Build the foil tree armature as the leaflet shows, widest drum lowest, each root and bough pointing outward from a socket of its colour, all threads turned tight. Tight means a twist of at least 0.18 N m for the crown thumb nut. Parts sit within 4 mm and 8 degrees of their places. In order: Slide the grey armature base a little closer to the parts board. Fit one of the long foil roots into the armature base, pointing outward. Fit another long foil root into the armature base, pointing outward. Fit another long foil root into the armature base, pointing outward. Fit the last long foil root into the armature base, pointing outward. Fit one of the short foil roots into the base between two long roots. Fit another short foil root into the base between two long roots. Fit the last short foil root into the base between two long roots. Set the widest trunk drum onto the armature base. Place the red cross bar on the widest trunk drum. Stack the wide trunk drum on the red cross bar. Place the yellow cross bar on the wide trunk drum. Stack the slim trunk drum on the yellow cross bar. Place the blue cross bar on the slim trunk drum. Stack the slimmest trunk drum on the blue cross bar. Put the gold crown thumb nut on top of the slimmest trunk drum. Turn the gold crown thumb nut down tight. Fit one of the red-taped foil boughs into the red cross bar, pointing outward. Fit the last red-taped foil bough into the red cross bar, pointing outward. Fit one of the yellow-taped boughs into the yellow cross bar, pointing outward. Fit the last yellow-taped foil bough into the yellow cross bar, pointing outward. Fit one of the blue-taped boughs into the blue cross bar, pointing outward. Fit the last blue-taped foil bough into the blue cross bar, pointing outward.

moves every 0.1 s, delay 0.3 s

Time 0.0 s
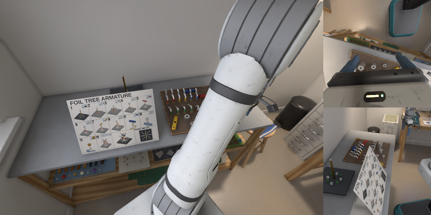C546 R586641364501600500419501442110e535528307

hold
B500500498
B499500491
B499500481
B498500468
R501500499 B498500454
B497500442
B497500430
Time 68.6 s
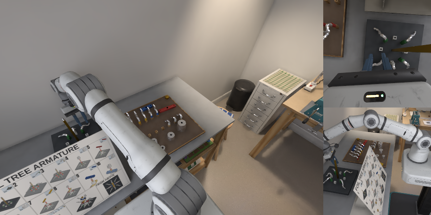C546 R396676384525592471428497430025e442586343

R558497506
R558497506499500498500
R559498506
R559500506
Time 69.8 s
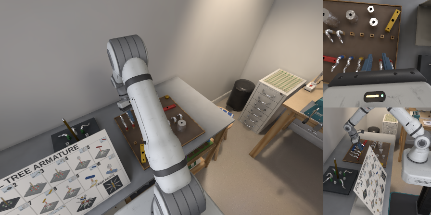C546 R467676393529590468428498430028e477559351

R557507506
R557508506
R552508506501499500500
R544509505
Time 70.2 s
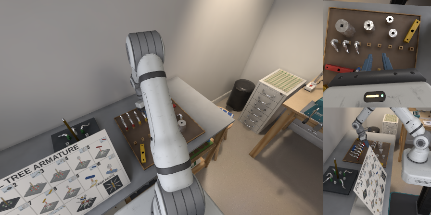C546 R490679396529590468429499430028e489557354

R529512502
R515514501
R505509501
hold
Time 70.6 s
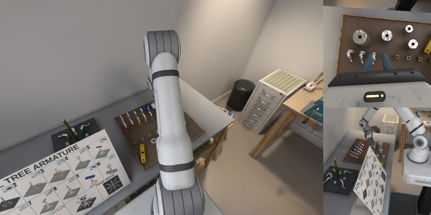C546 R508682398529591469429499429028e500557357

R500500500
R500500500500500501500
hold
hold
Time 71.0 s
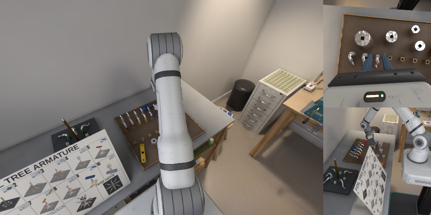C546 R512685398530590469430499429028e502559359

hold
R500504499
R501509499
R501513499
R500513500
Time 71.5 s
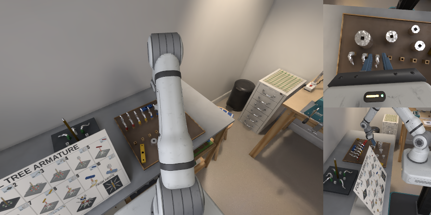C546 R512686398529591469430498429028e502559359

R500512500
R500510500
R500506500
R500503499
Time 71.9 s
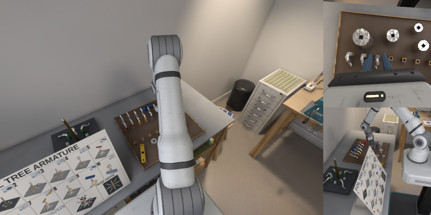C546 R512690398529591469430498429028e502562361

hold
hold
R500500500500500500483
hold
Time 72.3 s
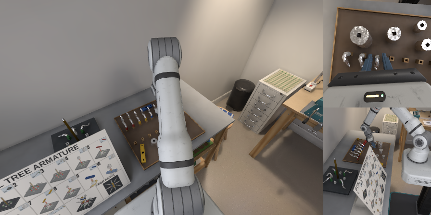C546 R512693398529591469430498429028e502564362

hold
hold
hold
hold
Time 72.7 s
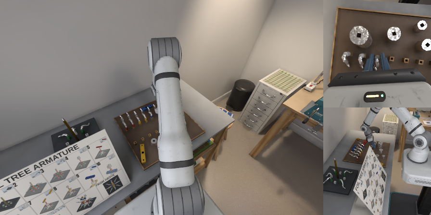C546 R512693398529591469430498429019e502564362

R500497500
R500494500
R500490500
R500488500
R500484500
R499483500500498500500
